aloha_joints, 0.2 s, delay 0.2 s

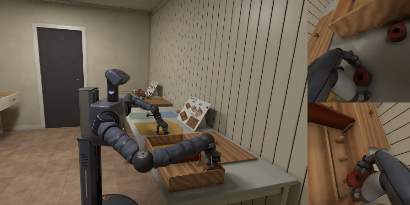R joints 72 41 -61 74 90 -69 -46, 656 -217 66, 16 -7 -98, 37 93 0, 38, tips 16 20 124, 24 73 126, 6 73 125, -10 43 56, -22 42 51. L joints 86 101 -99 134 86 -44 -8, 364 325 20, 0 0 -100, -78 63 0, 66, tips 15 -7 124, 23 -87 125, 6 -87 125, -10 -40 66, -22 -39 60. Torso joints 570. Base. Camera 414 -1128 605, -8 97 -21, 99 9 4
[1.507, 1.763, -1.733, 2.332, 1.509, -0.760, -0.138, 0.68, 0.015, -0.007, 0.124, 0.023, -0.087, 0.125, 0.006, -0.087, 0.125, -0.010, -0.040, 0.066, -0.022, -0.039, 0.060, 1.260, 0.722, -1.060, 1.293, 1.573, -1.197, -0.800, 0.39, 0.016, 0.020, 0.124, 0.024, 0.073, 0.126, 0.006, 0.073, 0.125, -0.010, 0.043, 0.056, -0.022, 0.042, 0.051, 0.570, 0.000, 0.000, 0.000]

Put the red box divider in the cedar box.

[1.502, 1.763, -1.738, 2.331, 1.502, -0.750, -0.139, 0.61, 0.015, -0.013, 0.124, 0.023, -0.082, 0.125, 0.006, -0.083, 0.125, -0.010, -0.040, 0.066, -0.021, -0.039, 0.060, 1.258, 0.721, -1.060, 1.291, 1.573, -1.196, -0.801, 0.23, 0.016, 0.030, 0.122, 0.024, 0.069, 0.125, 0.006, 0.068, 0.124, -0.010, 0.044, 0.055, -0.021, 0.042, 0.051, 0.570, 0.000, 0.000, 0.000]
